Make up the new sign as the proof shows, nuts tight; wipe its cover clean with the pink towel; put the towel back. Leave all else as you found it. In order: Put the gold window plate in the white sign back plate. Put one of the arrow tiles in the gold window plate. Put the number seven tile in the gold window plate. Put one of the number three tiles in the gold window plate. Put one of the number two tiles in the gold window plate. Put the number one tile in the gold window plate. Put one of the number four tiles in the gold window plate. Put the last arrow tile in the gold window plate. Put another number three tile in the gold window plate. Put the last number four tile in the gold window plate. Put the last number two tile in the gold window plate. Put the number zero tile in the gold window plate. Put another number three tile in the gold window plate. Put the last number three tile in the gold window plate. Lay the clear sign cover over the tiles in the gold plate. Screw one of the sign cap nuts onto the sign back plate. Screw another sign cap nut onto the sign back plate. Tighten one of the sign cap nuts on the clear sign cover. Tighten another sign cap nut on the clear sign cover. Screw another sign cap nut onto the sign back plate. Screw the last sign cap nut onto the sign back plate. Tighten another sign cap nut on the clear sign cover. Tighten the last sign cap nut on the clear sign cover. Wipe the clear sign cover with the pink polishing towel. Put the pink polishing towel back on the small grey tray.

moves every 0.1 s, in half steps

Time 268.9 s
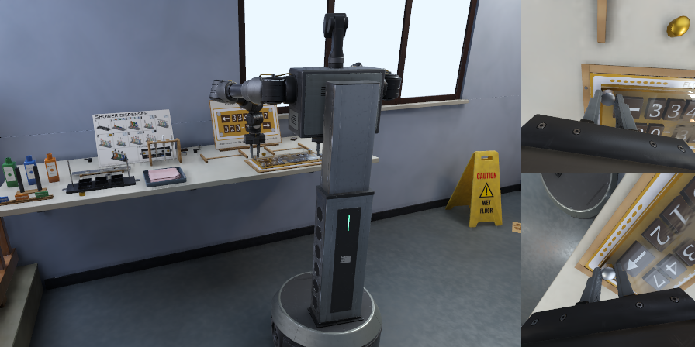C520 R584652746500600501405500531024e628542759 L490653746500600500598500518024e449557710

R498508499498590499500e523544503 L502502501500586500500
R500508500498620499500e526544503 L502502501500614500500
R500502503500626500500e517528501 L502502501500620500500
R500500503500626500500 L500502500499622502500
R500500503500626500500 L500502500499622502500
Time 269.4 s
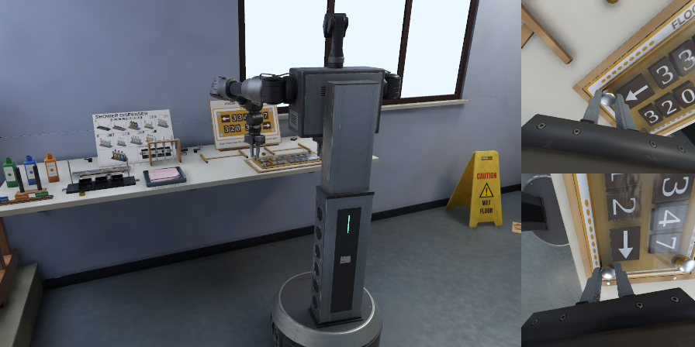C520 R583653746500600500462500593024e632550760 L490653746500600500580500440024e450553711

R503500502500628500500 L502502501499622502500
R503500502500628500500 L502502501500622500500e511478512
R503500502500628500500 L502502501500622500500
R503500502500626500500e501510498 L500502500500622500500
R503500502500626500500 L500502500500622500500e506488505
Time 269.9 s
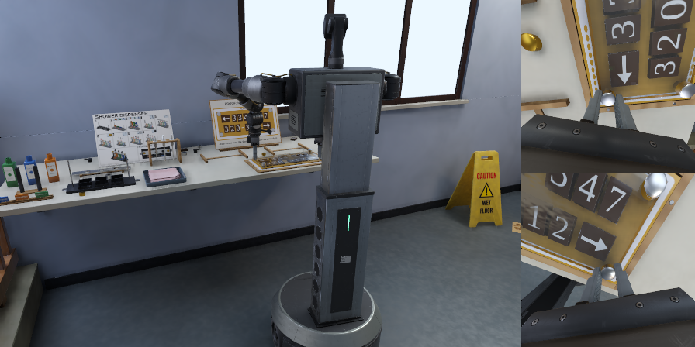C520 R583653746500600500561500579024e635555759 L490653746500600500492500400024e452548713

R502500501498626499500 L500502500500620500500
R502500501498626499500 L500502500500620500500
R502500501500628500500e508516499 L500502500500622500500e498504499
R502500501500628500500 L500502500500622500500
R503500500500628500500e504506501 L500502500500622500500e497510498
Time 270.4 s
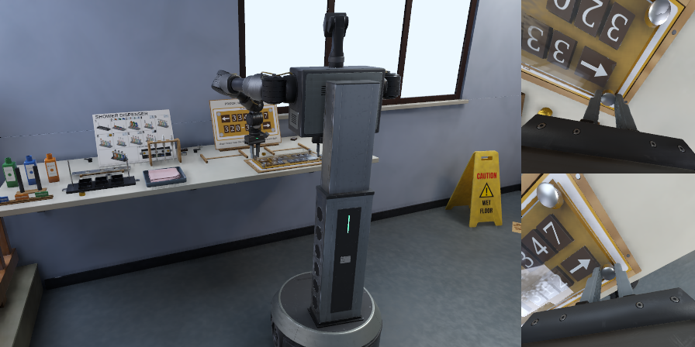C520 R584653747500600500599500489024e637558759 L490653746500600500413500451024e453547714

R501500498500628500500e500502500 L500502500502622501500
R501500498500626500500e494488501 L500502500502622501500e500502500
R501500498500626500500 L500502500500622500500e498506499
R500500500500626500500 L500502500500620500500
R500500500500628500500e499496502 L500502500500620500500e502504501
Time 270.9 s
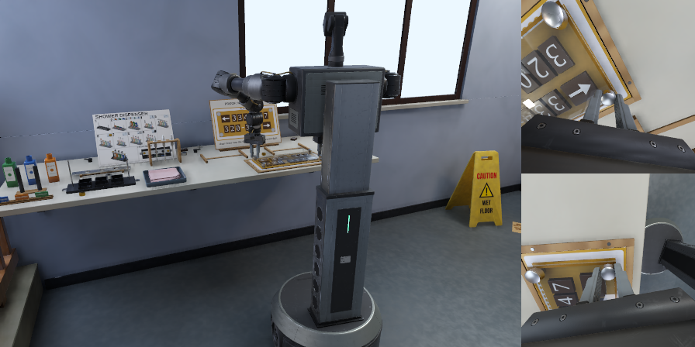C520 R584653746500600500541500409024e637559759 L490653746500600500412500547024e453547713

R500500500499628502500e498492503 L500502500499622502500e502502501
R500500500500626500500 L500502500500622500500
R498500499500626500500e500502500 L500502500500622500500e500504500
R498500499500628500500e497494500 L500502500500622500500
R498500499500620500500 L500502500500622500500
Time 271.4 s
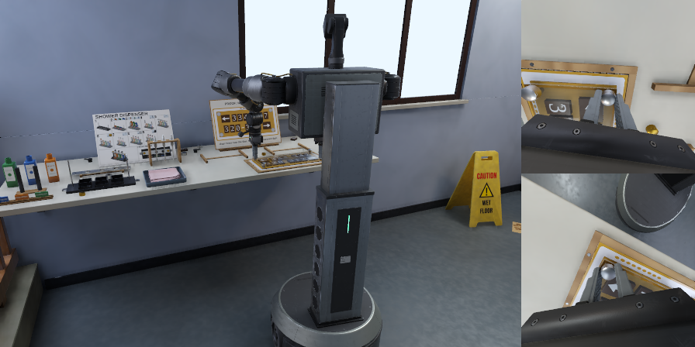C520 R584653746500600500442500419024e636558759 L490653746500600500491500600024e453547713

R500500500500582500500 L500502500500622500500
L500502500500614500500
L500502500500578500500
hold
L500502500500508500500
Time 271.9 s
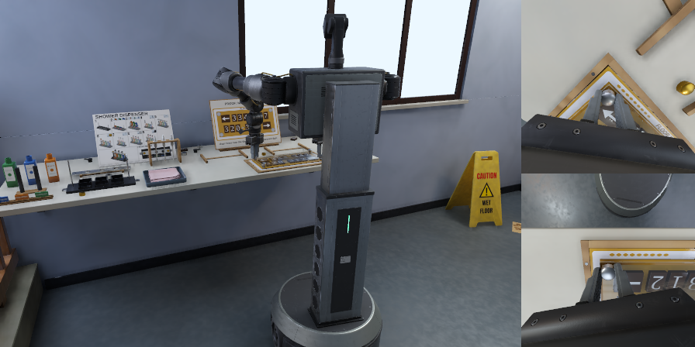C520 R584653746500600500417500444024e637559759 L490653746500600500560500580024e455544715

hold
hold
R499500502500498500510 L500502500500498500510
R498500503500490500509 L500502500500488500500
R498500503500454500500 L500502500500452500500
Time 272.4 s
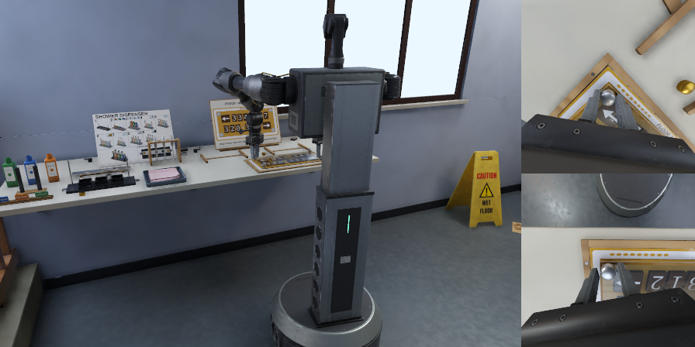C520 R584653746500600500418500443034e636559759 L490653746500600500559500580034e455544715

R499500502500412500500e496482502 L500500500500412500500
R500500500500386500500 L500498500500386500500
R501498498500380500500 L500498500500382500500
R500500497500378500500e490478502 L500500500500380500500
R500500500500378500500 L500500500502380501500e492520494
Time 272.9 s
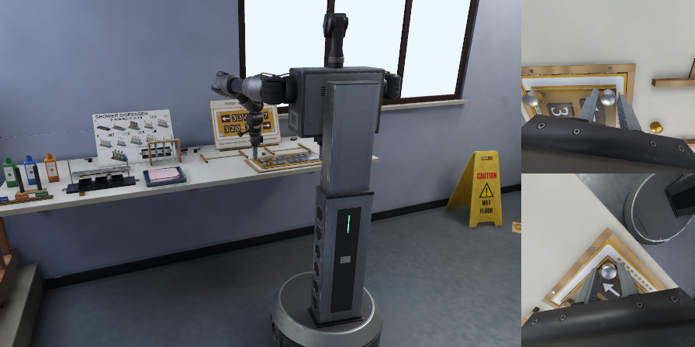C520 R584653746500600500489500401033e635555759 L490653746500600500480500598034e452549713

R500500500500380500500 L500500500500380500500
R499498502500378500500 L500498500500380500500
R501500498500378500500 L501502498500380500500
R500498500500378500500e487476500 L501500498500380500500
R501500498500378500500 L500500500500378500500
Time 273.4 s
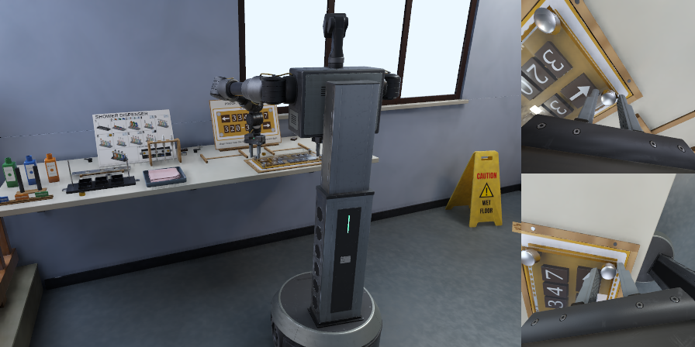C520 R584653746500600500577500436033e632550760 L490653746500600500407500537034e450554711

R498500499500380500500 L500500500500380500500
R500500500500378500500e487478500 L500500500500380500500e498516496
R502500501500378500500 L500500500500380500500
R500500500500380500500e497494500 L500500500500380500500
R498500499500380500500 L501500498500380500500
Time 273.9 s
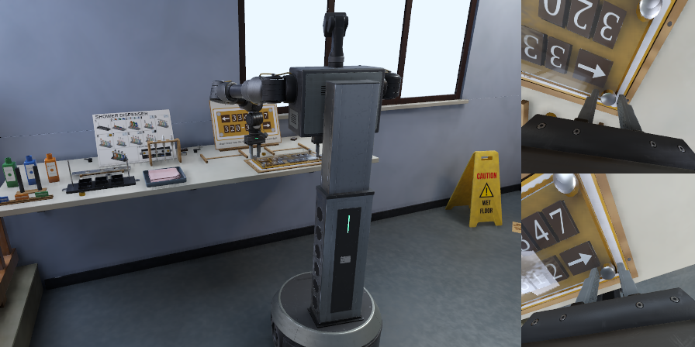C520 R584653746500600500598500520033e629545759 L490653746500600500412500452034e449558709

R500500500500378500500 L500500500500380500500
R500498500500378500500e504500501 L500498500500380500500e502498501
R501500498500378500500 L500500500500380500500
R501500498499378502500 L500498500500380500500e503496502
R502500501499378502500e503502500 L501500498500380500500e502496504
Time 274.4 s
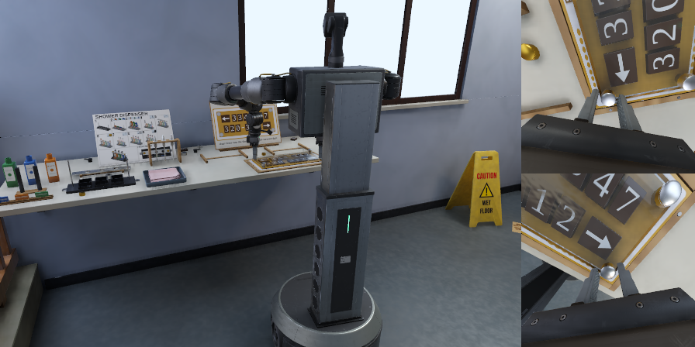C520 R584653746500600500528500596033e629545759 L490653746500600500501500400034e449560709

R499498502500378500500 L500500500500380500500
R500500500500378500500 L501500498500380500500e500504500
R500498500500378500500e502502501 L500498500500378500500e502496501
R501500498500380500500 L498500499500380500500
R501500498500380500500 L500500500500380500500e500502500
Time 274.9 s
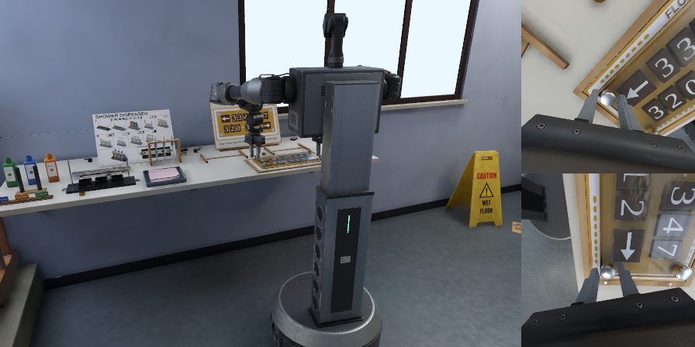C520 R584653746500600500435500576033e630545759 L490653746500600500584501445034e449560709

R500500500500378500500 L502498501500380500500e498498499
R500500500500386500482 L500500500500388500481e500492503
R497498500500420500500 L498500499501420498500
R500500500500468500500 L500500500500468500500
R500498500500534500500 L500500500500534500500
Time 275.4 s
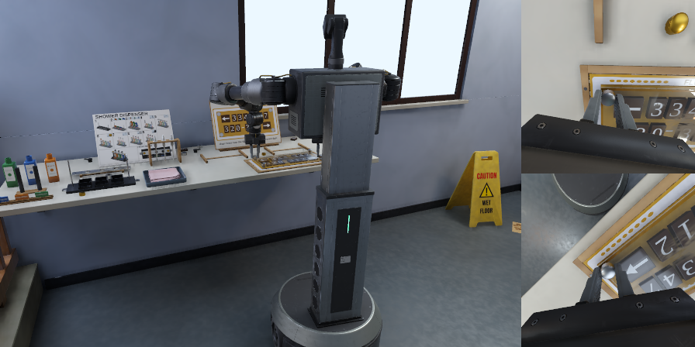C520 R584653746500600500401500512024e627542759 L490653746500600500599500516024e449560709

R500498500500586500500 L500500500500586500500
R500500500500616500500 L500500500500614500500e505478507
R500500500500624500500 L500500500500622500500
R500498500500624500500 L500500500500622500500
R500498500500626500500 L500500500500624500500
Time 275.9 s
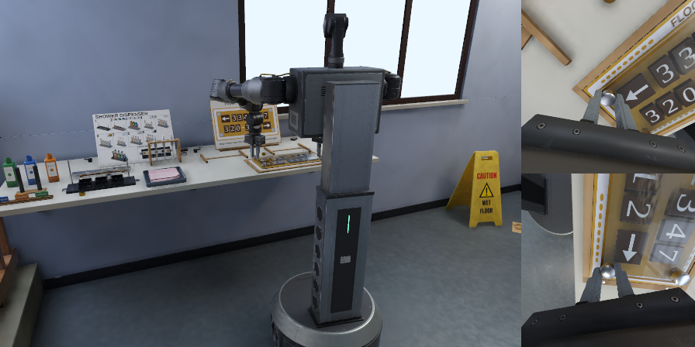C520 R584653746500600500443500582024e630547759 L490653746500600500578500437024e449556710

R500498500500624500500 L500500500500624500500e508478509
R500498500500624500500 L500500500499624502500
R500498500500624500500 L500500500499624502500
R500498500500624500500e510518500 L500500500499622502500
R500498500500624500500 L500500500500622500500e509476507
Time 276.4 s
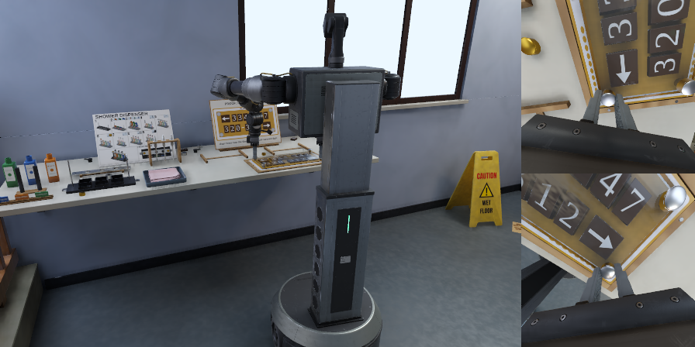C520 R584653746500600500540500592024e634552760 L490653746500600500488500401024e451551712

R500498500500624500500 L500500500500622500500
R499498502500624500500 L500500500500622500500
R498500499500624500500 L500500500500622500500e505494504
R500498500500622500500 L500500500500622500500
R500498500500624500500 L500500500500622500500e502502501
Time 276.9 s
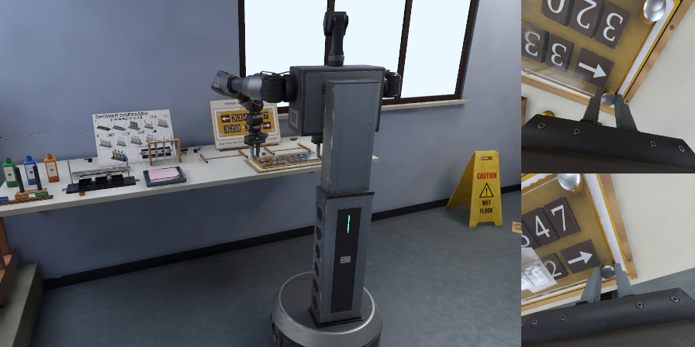C520 R584653746500600500599500515024e636556759 L490653746500600500410500456024e453547713

R500498500500624500500e507516501 L500500500500624500500e500502500
R500498500500624500500e500498503 L500500500500624500500
R501498498500624500500 L500500500502624501500e500500500
R501498498500624500500 L500500500502622501500
R501498498500624500500e500496500 L500500500502622501500e498504499
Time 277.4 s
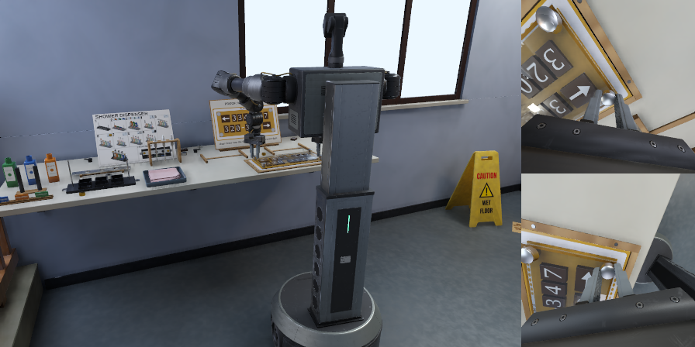C520 R584653746500600500572500431024e637559759 L490653746500600500410500544024e453547714

R501498498500626500500e497492500 L500500500502624501500e500502500
R501498498500624500500 L500500500500624500500
R501498498500624500500e504506501 L501500498500624500500e498504499
R501498498500626500500e496494502 L501500498502624501500
R501498498500626500500 L501500498500624500500
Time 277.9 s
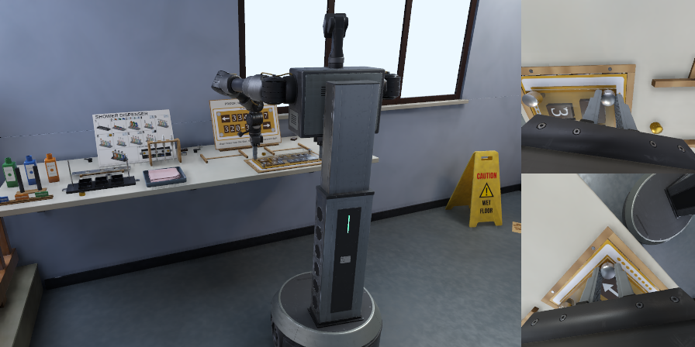C520 R583653746500600500469500405024e636558759 L490653746500600500499500600024e453547714

R501498498500624500500e504504498 L501500498500622500500
R501498498500616500500 L501500498500614500500
R501498498500578500500 L501500498500578500500
R501498498500536500500 L500500500500538500500
R501498498500508500500
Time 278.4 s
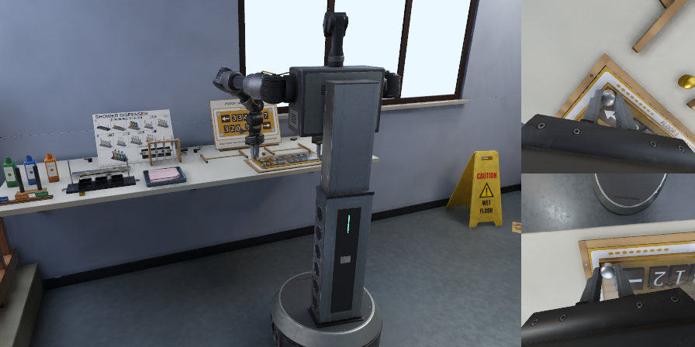C520 R584653746500600500413500452024e637560759 L490653746500600500567500574024e455543715

hold
hold
R501498498500498500510 L501500498500498500510
R501498498500488500500 L501500498500488500509
R501498498500450500500 L501500498500452500500
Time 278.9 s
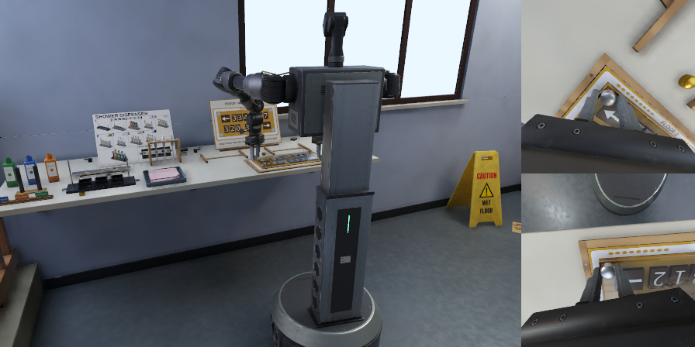C520 R584653746500600500414500448031e637560759 L490654746500600500564500577033e455543715

R501498498500410500500e495482503 L500500500500412500500
R500500500500386500500 L500500500500386500500
R500500500500380500500 L498500499500378500500
R497500500500376500500e490478502 L500498500500376500500
R501500498500376500500 L500500500500378500500
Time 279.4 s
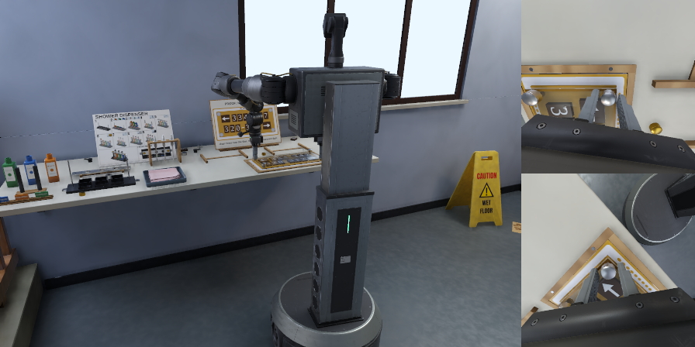C520 R584653746500600500490500400034e636556759 L490653746500600500477500597033e452549713

R500500500500376500500 L500500500500378500500
R501500498500378500500e489478501 L500500500500378500500
R500500500500378500500 L500500500500378500500
R500498500500376500500 L500500500502378501500e493518492
R500498500500376500500 L498500499502378501500
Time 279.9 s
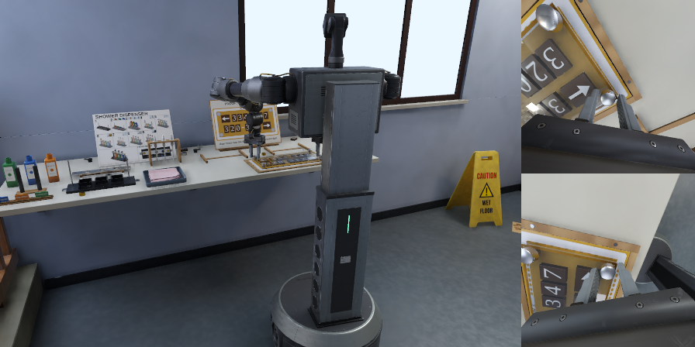C520 R584653746500600500572500431034e633551760 L490654746500600500410500543033e450554711

R500498500500378500500 L501500498500378500500
R498502499500378500500 L501502498500378500500
R500500500500376500500e486476499 L500500500500378500500e498516496
R500500500500376500500 L500500500500378500500
R502498501500376500500 L500498500500378500500
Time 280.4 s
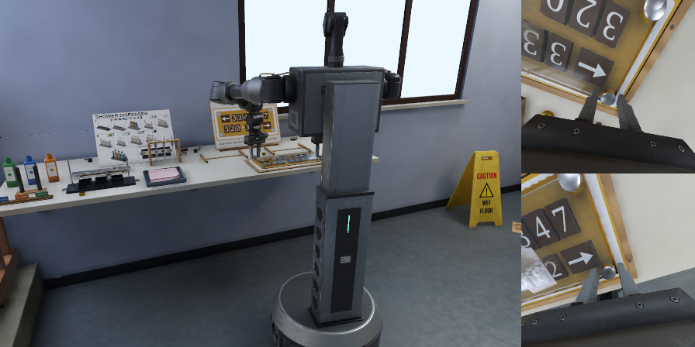C520 R584653746501600500594499534034e630546759 L490654746500600500420500439033e449558710

R501500498500378500500e500498500 L501500498500376500500e498512496
R500498500499378502500 L500498500500376500500e499498502
R501500498499376502500e507506501 L500500500500376500500
R500500500500376500500e504504501 L502500501500378500500e500502500
R500498500502378501500 L500498500500378500500e502496501
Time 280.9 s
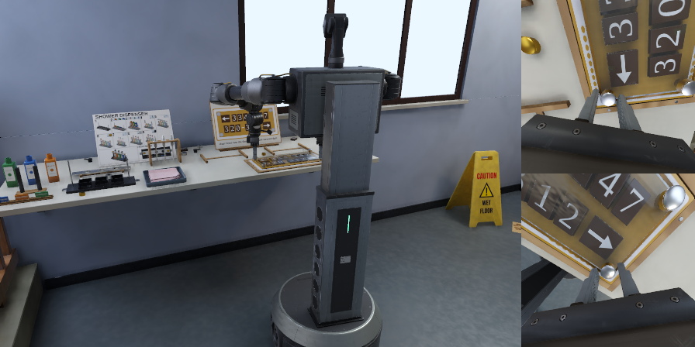C520 R584653746500600500522500598034e630546759 L490653746500600500509500400033e449560709

R500502500500378500500e500500500 L500500500500378500500
R500500500500378500500e502500501 L500500500500378500500e500502500
R500500500500376500500 L500500500500378500500e500496500
R500498500500378500500e500496500 L500498500500378500500
R501502498500378500500e502504501 L501502498500378500500e500504497
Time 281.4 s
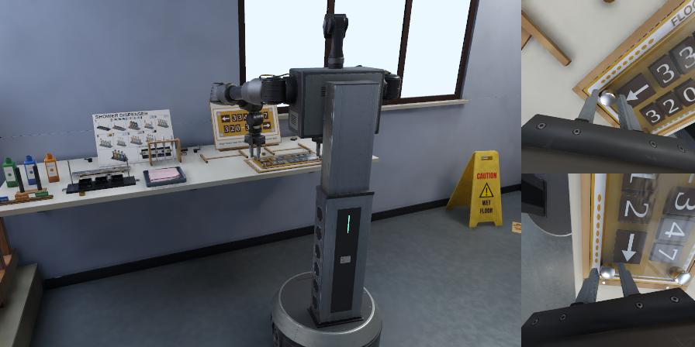C520 R584653746500600500437500577034e629545759 L490653746500600500584500445033e449560709

R501500498500378500500 L500500500500378500500e500496500
R499496502500384500481 L499496502500386500482
R501504498500420500500 L501502498500422500500
R500498500500468500500 L500500500500468500500
R500498500500534500500 L500500500500534500500e500490503
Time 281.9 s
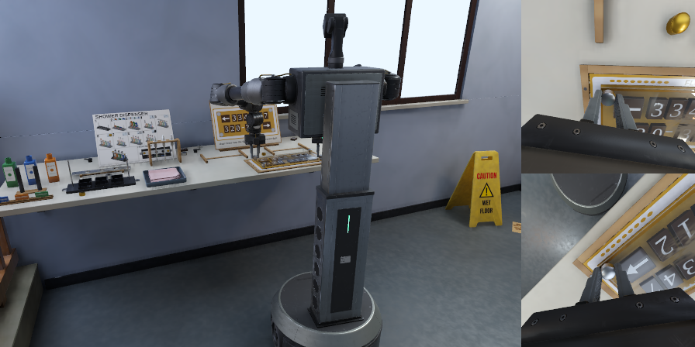C520 R584653746500600500401500515024e628544759 L490653746500600500599500515024e449561709

R500498500500586500500 L500500500500586500500
R500498500500618500500 L500500500500616500500
R500498500500624500500 L500500500500622500500e505476507
R500498500500624500500 L500500500500622500500
R500498500500624500500 L500500500500624500500
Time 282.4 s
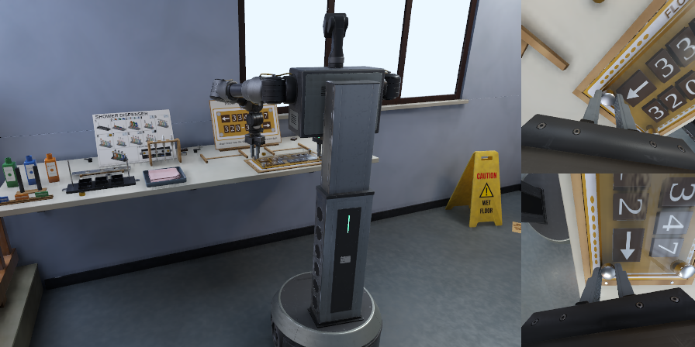C520 R584653746500600500454500589024e631549760 L490654746500600500571500430024e450556711

R500498500500624500500 L500500500500622500500
R500498500500624500500e513518500 L500500500500624500500e507478508
R500498500500624500500 L500500500500622500500
R500498500500624500500 L500500500500622500500
R500498500500624500500 L500500500500624500500
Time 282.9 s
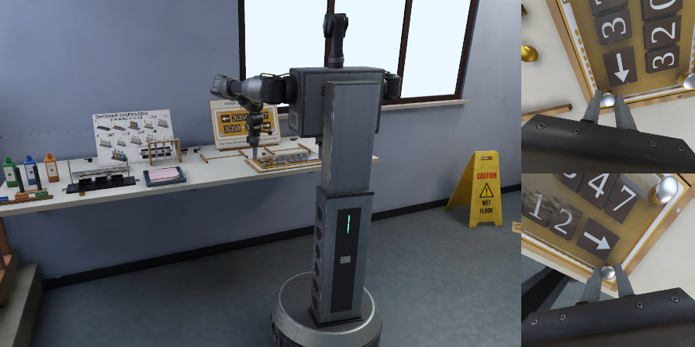C520 R584654746500600500551500586024e634554759 L490654746500600500479500402024e451552712

R500498500500624500500e511516499 L500500500500624500500e512476510
R500498500500624500500 L500500500499624502500
R500498500500624500500 L500500500499622502500e508484506
R500498500500624500500e508516499 L500500500500622500500
R500498500500626500500e503500500 L500500500500624500500e503494502
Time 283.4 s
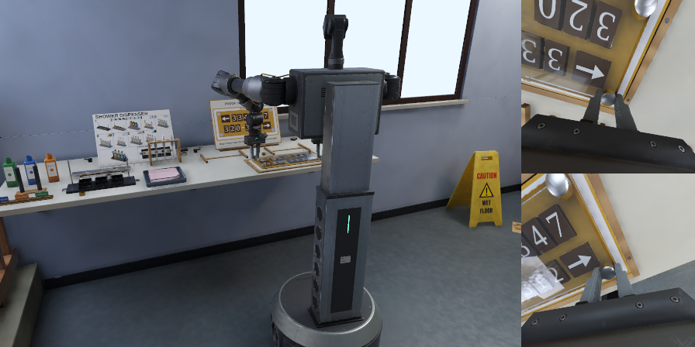C520 R584654746500600500600500503024e636559759 L490654746500600500406500465024e453547714

R500498500500626500500e497490500 L500500500500624500500e500502500
R501498498500624500500 L500500500500624500500
R501498498500624500500e503504500 L500500500500622500500e496506499
R500498500500624500500e499494502 L500500500502624501500
R500498500500624500500 L500500500500622500500e500502500
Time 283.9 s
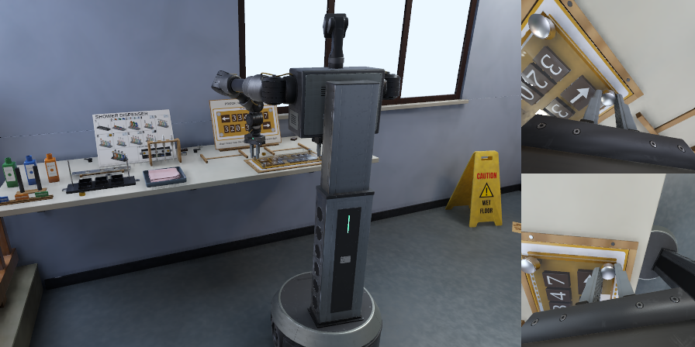C520 R584654746500600500563500422024e636558759 L490654746500600500415500553024e453547714

R500498500500624500500 L500500500500624500500e500504500
R500498500500626500500e500494500 L500500500500624500500
R500498500500624500500e497492500 L501500498500624500500e498504499
R500498500500624500500 L501500498500624500500
R500498500500624500500 L501500498500624500500
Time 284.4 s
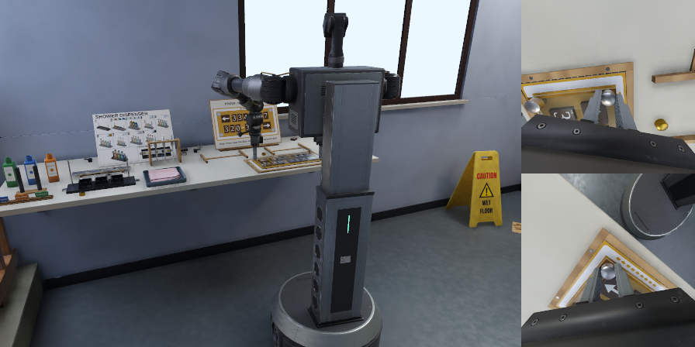C520 R584654746500600500458500409024e636558759 L490654746500600500509500600024e453548714

R500498500500626500500e507516498 L501500498500624500500
R500498500500618500500e499494502 L501500498500616500500
R500498500500580500500 L501500498500580500500
R500498500500536500500e496486502
R500498500500508500500
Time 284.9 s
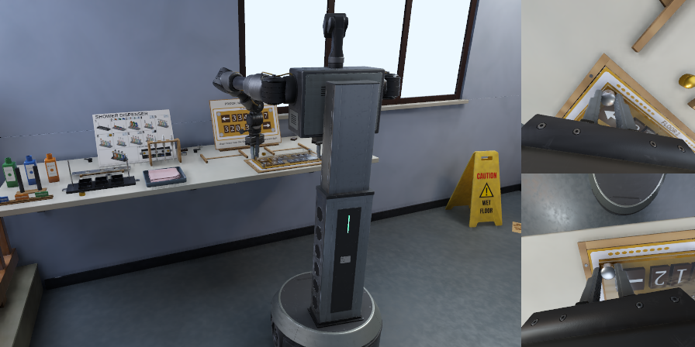C520 R584654746500600500411500454024e637559759 L490654746500600500567500574024e455544715

hold
hold
R500498500500498500510 L501500498500498500510
R500498500500488500509 L500500500500490500500
R500498500500452500500 L501500498500452500500
R500498500500412500500 L500500500500410500500
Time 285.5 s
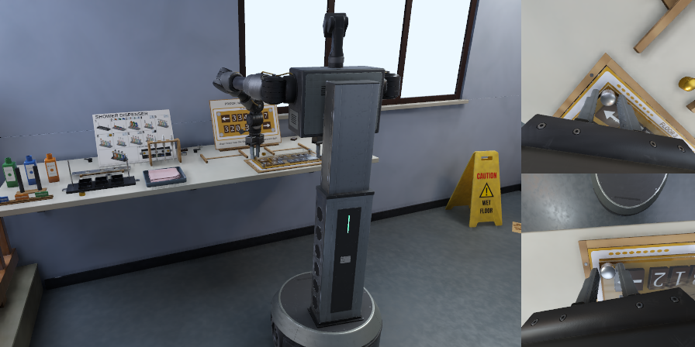C520 R584653746500600500416500445033e636558759 L490654746500600500560500580034e455545715

R501500498500384500500e492478504 L500498500500384500500
R501500498500376500500 L498500499500378500500
R498500499500376500500 L500500500502378501500
R498498499500378500500e489476501 L500498500502378501500e492516491
R501502498500376500500 L500500500500378500500
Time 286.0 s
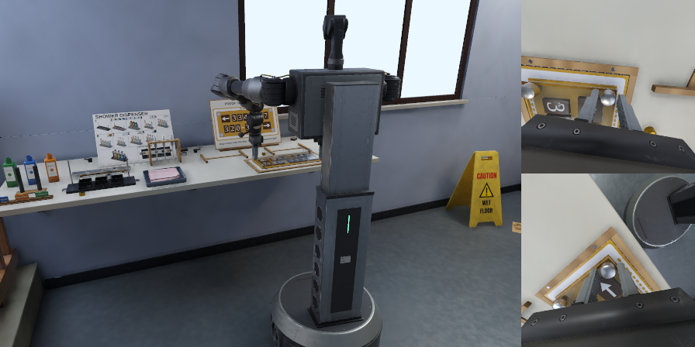C520 R584654746500600500499500400033e634554760 L490654746499600500467500595034e452551713

R502500501500376500500 L500500500501378498500
R501502498500376500500e489480501 L498502499500378500500
R500498500500376500500 L500500500500378500500e493518492
R498498499500376500500 L500500500500378500500
R499496502500378500500 L502496501502378501500
